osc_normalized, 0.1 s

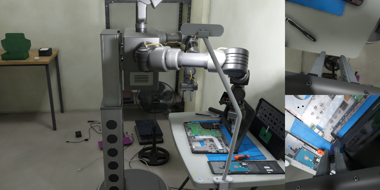R 523 -251 133, 5 -1 -100, 64 77 2, 11. L 373 216 116, 0 0 -100, -100 -5 0, 33. Base. Camera 0 -1473 803, 4 93 -36, 100 -4 1

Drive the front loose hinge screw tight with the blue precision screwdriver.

[0.003, 0.000, -0.012, 0.002, -0.004, -0.028, 1.00, 0.000, 0.000, 0.000, 0.000, 0.000, 0.000, 0.40, 0.000, 0.000, 0.000]
